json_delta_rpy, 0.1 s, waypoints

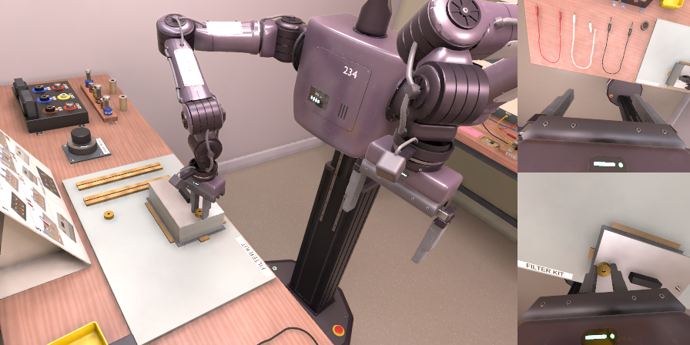R 413 -117 91, 0 0 -100, 28 -96 0, 24. L 432 341 428, 0 0 -100, 0 -100 0, 110. Base. Camera 870 486 789, -59 -55 -59, -74 65 14

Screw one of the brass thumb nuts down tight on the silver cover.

{"right": {"position": {"x": 0.4, "y": 0.4, "z": 0.4}, "rotation": {"roll": 0.0, "pitch": 0.1, "yaw": -0.2}, "grip": 0.31}, "left": {"position": {"x": 0.1, "y": -0.2, "z": 0.3}, "rotation": {"roll": 0.0, "pitch": -0.1, "yaw": 0.0}}, "base": {"forward": -0.2, "left": 0.2, "turn_left": 0.0}}
